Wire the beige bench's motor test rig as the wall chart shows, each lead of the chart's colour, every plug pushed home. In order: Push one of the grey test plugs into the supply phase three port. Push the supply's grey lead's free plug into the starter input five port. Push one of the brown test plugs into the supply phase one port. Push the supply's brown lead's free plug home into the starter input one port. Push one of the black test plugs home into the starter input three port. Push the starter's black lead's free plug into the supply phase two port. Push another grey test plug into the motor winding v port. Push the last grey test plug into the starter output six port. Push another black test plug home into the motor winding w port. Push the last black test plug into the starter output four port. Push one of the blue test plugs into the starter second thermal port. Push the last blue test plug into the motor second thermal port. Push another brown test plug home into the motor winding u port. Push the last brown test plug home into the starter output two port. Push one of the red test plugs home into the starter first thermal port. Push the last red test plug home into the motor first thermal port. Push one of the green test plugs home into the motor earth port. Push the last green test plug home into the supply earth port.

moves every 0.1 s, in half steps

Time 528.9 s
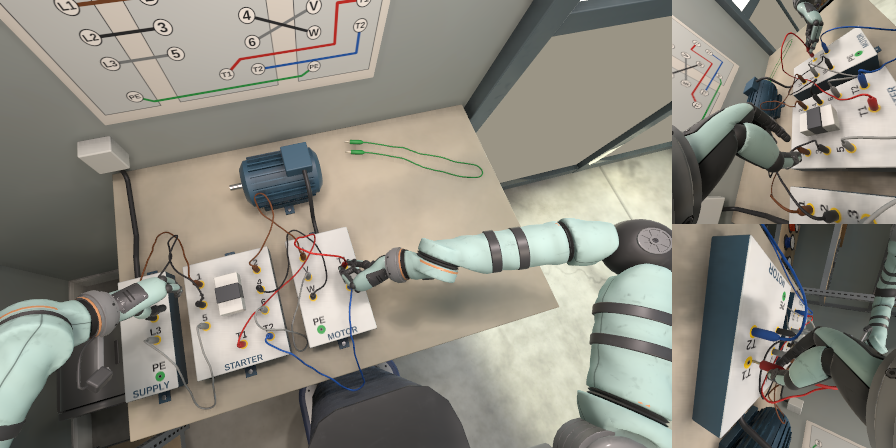C570 R514671286450569552431504428001t516530605i513550606m505538552e619611280 L434652265500600500433500425010t513477604i513445606m506463562e407602177

R509502501e502494499
R511502500t499514495i503485494e504496498
R506502500
R502504499t499515495i503484494
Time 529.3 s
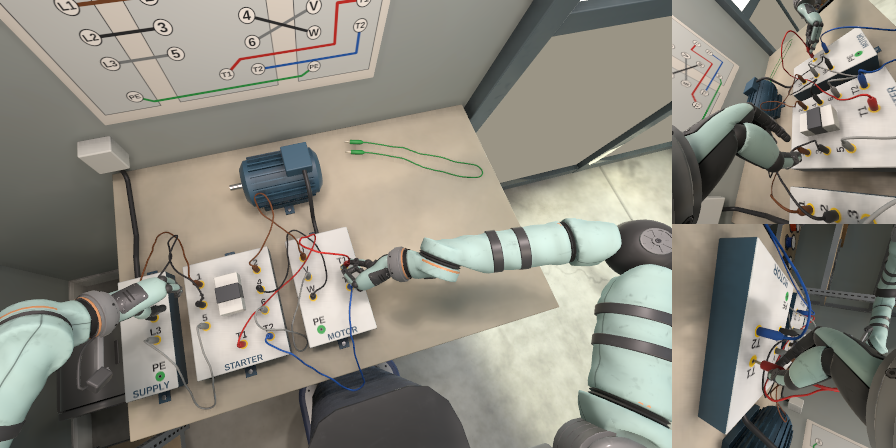C570 R516671286449569552431504428001t516530605i513550606m505538552e620610280 L434652265500600500433500425010t513477604i513445606m506463562e407602177

R501506497t499518493i503481492
R501508497t500521491i504478490 L502498499
R502498499t501525488i504475487
hold
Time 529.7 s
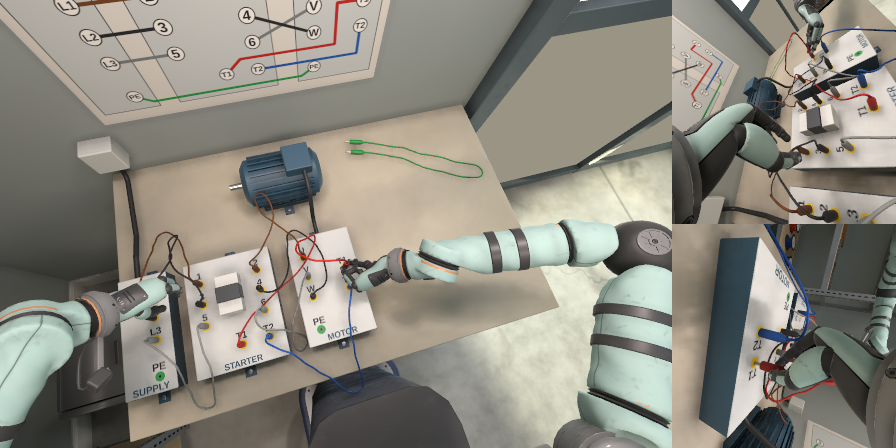C570 R516672286450569552431504428000t515531604i513549605m505538552e620611280 L434652265500600500433500425010t513477604i513445606m506463562e407602177

Ri505475488
hold
hold
hold
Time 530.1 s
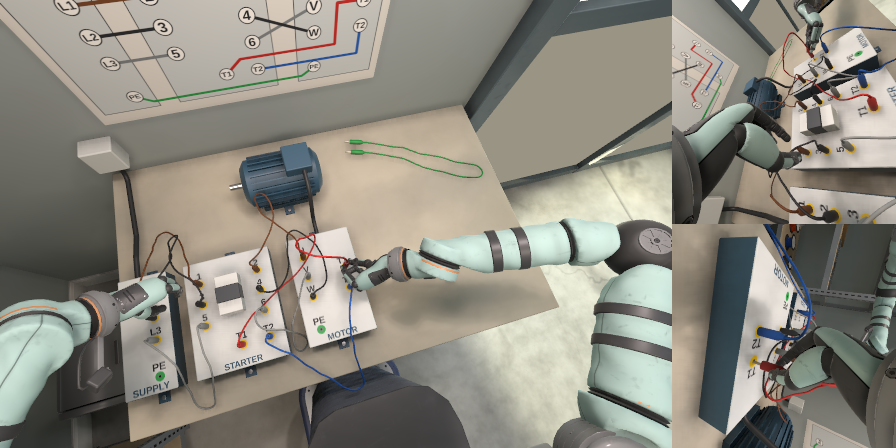C570 R516672286450569552431504428000t515531604i513550606m505538552e620611280 L434652265500600500433500425010t513477604i513445606m506463562e407602177

Rt500517494i503482493
Rt500513495i503485494
R501500497
R501502497t500514495
